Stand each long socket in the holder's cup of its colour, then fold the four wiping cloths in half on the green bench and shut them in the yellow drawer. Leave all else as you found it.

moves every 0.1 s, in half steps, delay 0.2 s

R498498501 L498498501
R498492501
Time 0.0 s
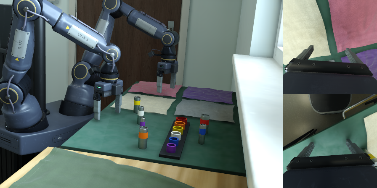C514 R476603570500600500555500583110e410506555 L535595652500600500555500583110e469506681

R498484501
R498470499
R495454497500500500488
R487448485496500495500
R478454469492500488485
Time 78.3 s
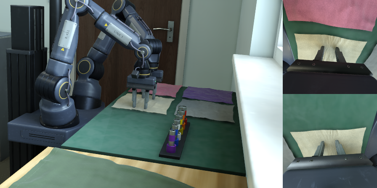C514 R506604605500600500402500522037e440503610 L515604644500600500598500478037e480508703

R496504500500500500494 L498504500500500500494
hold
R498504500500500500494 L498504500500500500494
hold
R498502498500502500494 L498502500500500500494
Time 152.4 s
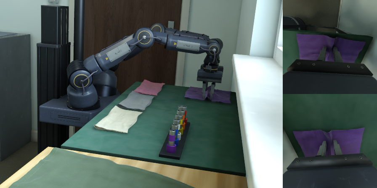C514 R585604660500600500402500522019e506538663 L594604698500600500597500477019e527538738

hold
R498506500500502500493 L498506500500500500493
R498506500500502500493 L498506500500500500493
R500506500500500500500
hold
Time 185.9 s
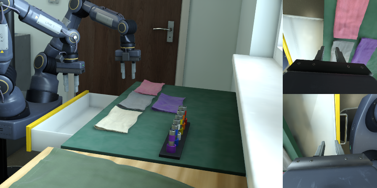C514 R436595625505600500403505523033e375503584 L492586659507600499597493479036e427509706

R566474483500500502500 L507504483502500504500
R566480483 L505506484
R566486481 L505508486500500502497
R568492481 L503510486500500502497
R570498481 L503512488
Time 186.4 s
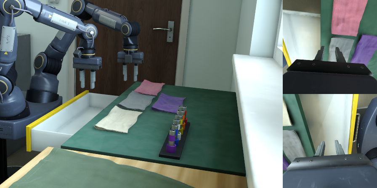C514 R453590620503600500403503523033e386506585 L494588655505600499598495479036e431512702

R570502481 L501514490
R572502482500500500500 L501516492
R570502483 L498518494
R568502483 L498520496
R561504485 L496518496
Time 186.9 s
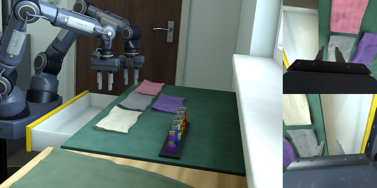C514 R473590615502600500403502523033e401511586 L495592652504600499598496478033e433513700

R553510486 L498518496
R537518491 L498516498
R521526494 L498514498
R506530498 L496510498
R500530500 L496508498
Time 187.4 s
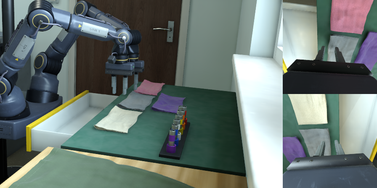C514 R485594612503600500403503523033e411516587 L495597651504600499598496479033e434514699

R498522502 L498506500
R498514500 L498504500
R498508500
hold
hold
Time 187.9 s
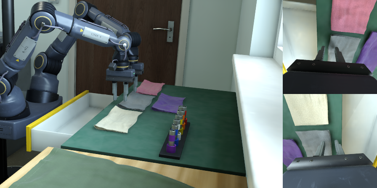C514 R485600612503600500403503523033e412518587 L494599651504600499598496479033e434515698

hold
R498502502 L500504500
R500508500500498500500 L500512500
R502514500 L498518500
R502516500 L498518502
R500516500498500498500 L498518502
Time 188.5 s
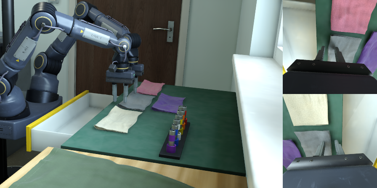C514 R485601612503600500402503522033e413518587 L495601651504600499598496479033e435515698

R500514498 L498516500
R500510500 L498512500
R498506500 L500508500
L500506500
L500504500
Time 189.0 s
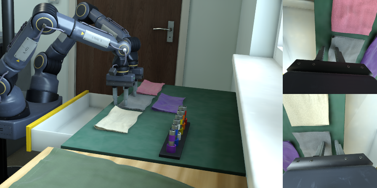C514 R486604612504600499403504522033e414519587 L494604651504600499598496479033e436516697

hold
R498504500 L498502500
R498502500500498500497 L498502500500502500497
hold
R500502500500500502493 L500502500500500500492
R502502500 L500502500
R502502500500500500493 L502502500500500500496
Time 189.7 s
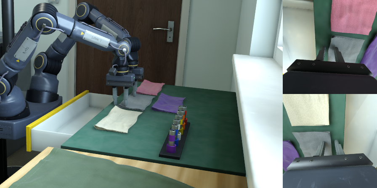C514 R486604612504600499402504522028e414519587 L495604651504600499597495478025e436516698

R502502498
R502502498500500500496 L502502500500500500496
L504502498
R502502498500500502495 L504502498500500502496
R504502498 L506502498
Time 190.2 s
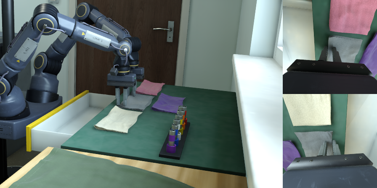C514 R487604612504600499402504522018e415519587 L496604650505600499597495478017e436516697

R506504498500500500493 L506502500500500500493
R506502498500500498493 L506502500500500498493
R508504497500500498495 L508504501500500500495
R510504497500500500500 L508502499500500500495
R508502497 L508504501
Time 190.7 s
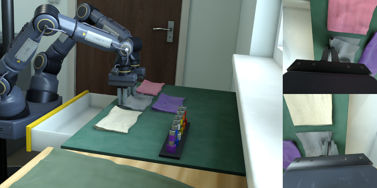C514 R488604612504600500402504521008e416520588 L497604650504600499597496478008e438517697

R504502496 L506504500
R504506494 L502506502
R504506494 L502502502
R502504494
R502504496
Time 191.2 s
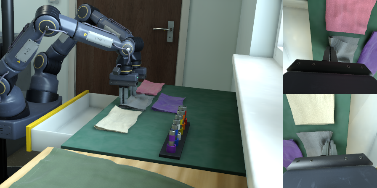C514 R489603612503600500402503521004e417521588 L498604650504600499597496478002e438518696

R502504496498500498490
hold
hold
hold
hold
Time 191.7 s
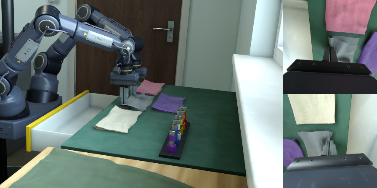C514 R489603612504600500402504521003e416520588 L498604650504600499597496478002e438518696

hold
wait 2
R494502496 L502496502
R494496496 L502490500
R494488496498502504500 L500480500
R494476498 L498470502
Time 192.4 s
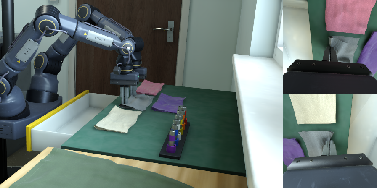C514 R490602611505600500402505521002e416520588 L498603650504600499597496478002e438518696

R496466500 L498464502
R498462500 L500462500
R498464498 L500462498502498498500
R496466498 L498464498
R494464496 L496462496
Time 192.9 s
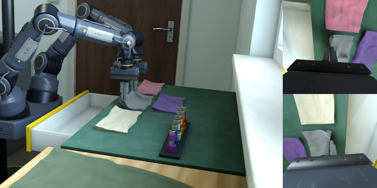C514 R489595611503600499402503522002e414519588 L498595649504600499597496478002e436516697

R492464493 L494464494
R495466490 L493466491500500498500
R493466489498502498500 L493466489
R491468487 L493464487498500498500
R491468487498500498500 L491466487498500498500
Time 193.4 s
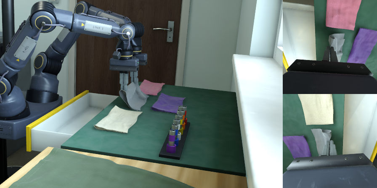C514 R489586609503600499403504522002e411516588 L498586648505600499598495479002e434514696

R493468485 L491466487
R491468485500500498500 L491466487500500498500
R491470487500500498500 L491468487500500496500
R491472489498500498500 L493472489
R495480492498500498500 L495478492
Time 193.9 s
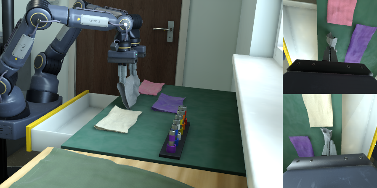C514 R487578606505600498403506522002e407514587 L496577644507600498597493479002e431513696

R496486494 L496486494
hold
R498496500
L498498502
hold
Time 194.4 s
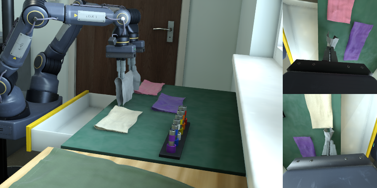C514 R486574604506600498403507522002e406513586 L495573642508600499597492479002e431513695

hold
hold
hold
hold
L500498504
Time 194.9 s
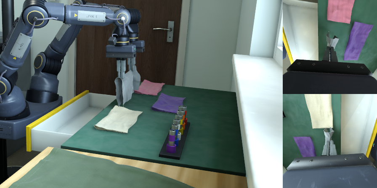C514 R486574604506600498403507522002e406513586 L495573642508600499597492479002e431513695

hold
hold
hold
hold
hold
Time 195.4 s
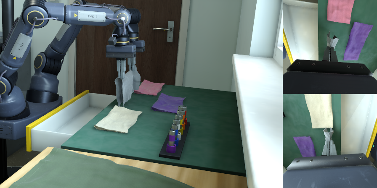C514 R486574604506600498403507522002e406513586 L495573642508600499597492479002e431513695

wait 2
L498500500
R494498498 L494500500
R492498497 L492498497
R488498495 L488496495
R485498493 L484498495
R481498490500500498500 L481498492
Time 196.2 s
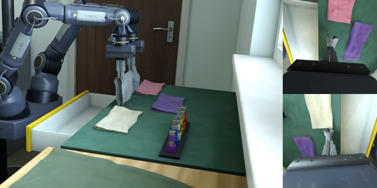C514 R485574604507600498403507522002e404513586 L494573642508600499597492479002e430513695

R477498488 L477498488500500498500
R473496486 L473498486
R471496484 L471498486
R467496483 L467498483
R464496479498500498500 L463498481
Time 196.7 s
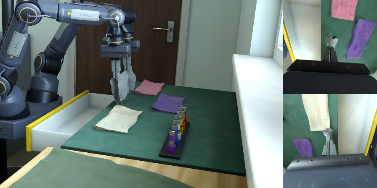C514 R479573601507600498403508522002e398510583 L489573639509600499597491479002e427511695

R460496479 L460498479
R458496477 L458496479498502498500
R458496477500500498500 L458496479
R460496477 L458498477
R462498473 L460500475
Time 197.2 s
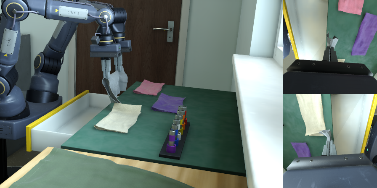C514 R470573595509600498403509522002e387507580 L479572633510599498597490478002e423508695

R466500469 L464500471
R473502466498500498500 L471502466500500498500
R479504462 L477504464
R481504458498500496500 L481506460500500498500
R483506457 L483508459498500498500
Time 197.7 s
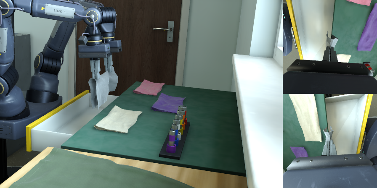C514 R461573587510599497403511522002e377505579 L470573625511599498597489478002e421508691

R483506457 L485508457498500496500
R485506457498500498500 L485506459
R485506459 L485506459500500498500
R483506459498500496500 L483506459498500498500
R483510459 L485510459498500496500
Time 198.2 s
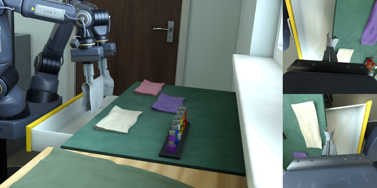C514 R457575575513599497403513522002e372505578 L466575613513599497597487478002e421510682

R487514465 L487514463
R490524471 L490524471
R493534481500500498500 L492532479
R495540490 L493538487500500498500
R496542494498500496500 L496542494498500496500
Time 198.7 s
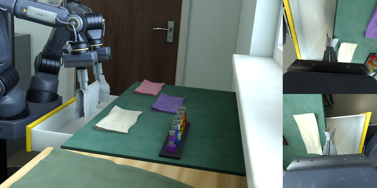C514 R454580565514599497403514522002e370505577 L463580603515599497597485478002e421513675

R498544498496500494500 L498546498498500496500
R498544500496500494500 L498546502498500494500
R498544502498500494500 L498546502499500492500
R498546502499500492500 L498546502499500492500
R498544502499500492500 L498544502496500494500
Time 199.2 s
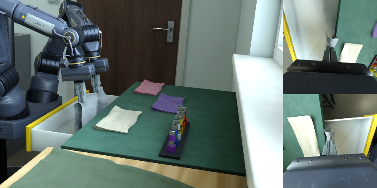C514 R454592564518598495404519521002e371506576 L462592602519598496596481479002e421514673

R496544504498500494500 L496544504496500494500
R490540505498500494500 L490542505498500494500
R481538507 L483538507
R475536506 L475536508e487500489
R471532508 L471534508
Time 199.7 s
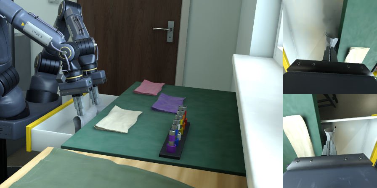C514 R452604564524597495405525521002e372506576 L461604602524597495595475479002e420515671

R467530509 L465532507
R465530509 L465530509
R463530509 L463530511
R463528509 L461528511
R461526509 L461528511
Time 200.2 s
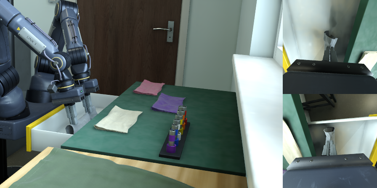C514 R444613566524597494406525521002e370506576 L453613604524597495595475479002e416514669

R463526509 L463526509
R463526509 L465526509
R465524509 L467524509
R469522510 L469522510
R473520508 L471520508
